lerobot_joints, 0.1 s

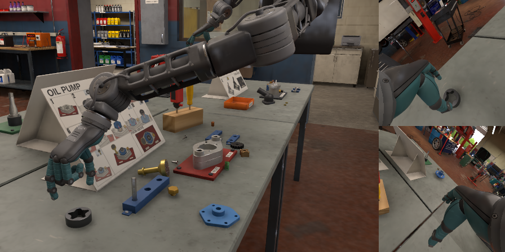R joints 14 146 -41 142 84 -8 46, 355 -418 309, 0 0 -100, 100 0 0, 96, tips 15 -12 123, 21 106 124, 4 106 125, -13 107 122. L joints 52 65 -71 72 41 -57 80, 576 608 84, 1 1 -100, -56 -83 -1, 47, tips 15 -4 124, 15 -89 125, 6 -44 74, -10 -40 66. Torso joints 441. Base. Camera 272 1222 417, 8 -95 -29, -100 -8 1
{"right_j1.pos": 14.2, "right_j2.pos": 146.4, "right_j3.pos": -40.6, "right_j4.pos": 141.7, "right_j5.pos": 83.7, "right_j6.pos": -7.8, "right_j7.pos": 46.1, "right_grip.pos": 100, "right_thumb_x.pos": 14.9, "right_thumb_y.pos": -12.0, "right_thumb_z.pos": 123.1, "right_index_x.pos": 21.1, "right_index_y.pos": 105.6, "right_index_z.pos": 124.2, "right_middle_x.pos": 3.9, "right_middle_y.pos": 106.3, "right_middle_z.pos": 125.3, "right_ring_x.pos": -12.5, "right_ring_y.pos": 106.7, "right_ring_z.pos": 121.6, "left_j1.pos": 51.8, "left_j2.pos": 65.3, "left_j3.pos": -70.7, "left_j4.pos": 71.9, "left_j5.pos": 40.6, "left_j6.pos": -57.1, "left_j7.pos": 79.5, "left_grip.pos": 49, "left_thumb_x.pos": 15.0, "left_thumb_y.pos": -4.3, "left_thumb_z.pos": 124.1, "left_index_x.pos": 14.8, "left_index_y.pos": -89.2, "left_index_z.pos": 125.4, "left_middle_x.pos": 5.9, "left_middle_y.pos": -43.7, "left_middle_z.pos": 74.4, "left_ring_x.pos": -10.0, "left_ring_y.pos": -40.4, "left_ring_z.pos": 66.1, "t1.pos": 440.7, "forward.pos": 0.0, "left.pos": 0.0, "turn_left.pos": 0.0}

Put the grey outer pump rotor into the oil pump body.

{"right_j1.pos": 14.2, "right_j2.pos": 146.5, "right_j3.pos": -40.6, "right_j4.pos": 141.7, "right_j5.pos": 83.8, "right_j6.pos": -7.7, "right_j7.pos": 46.0, "right_grip.pos": 100, "right_thumb_x.pos": 14.9, "right_thumb_y.pos": -12.0, "right_thumb_z.pos": 123.1, "right_index_x.pos": 21.1, "right_index_y.pos": 105.6, "right_index_z.pos": 124.2, "right_middle_x.pos": 3.9, "right_middle_y.pos": 106.3, "right_middle_z.pos": 125.3, "right_ring_x.pos": -12.6, "right_ring_y.pos": 106.7, "right_ring_z.pos": 121.6, "left_j1.pos": 51.2, "left_j2.pos": 65.2, "left_j3.pos": -70.8, "left_j4.pos": 71.6, "left_j5.pos": 40.3, "left_j6.pos": -56.5, "left_j7.pos": 79.9, "left_grip.pos": 49, "left_thumb_x.pos": 15.1, "left_thumb_y.pos": -4.2, "left_thumb_z.pos": 124.9, "left_index_x.pos": 14.7, "left_index_y.pos": -89.4, "left_index_z.pos": 125.4, "left_middle_x.pos": 5.8, "left_middle_y.pos": -44.0, "left_middle_z.pos": 74.2, "left_ring_x.pos": -10.1, "left_ring_y.pos": -40.4, "left_ring_z.pos": 66.2, "t1.pos": 440.6, "forward.pos": 0.0, "left.pos": 0.0, "turn_left.pos": 0.0}
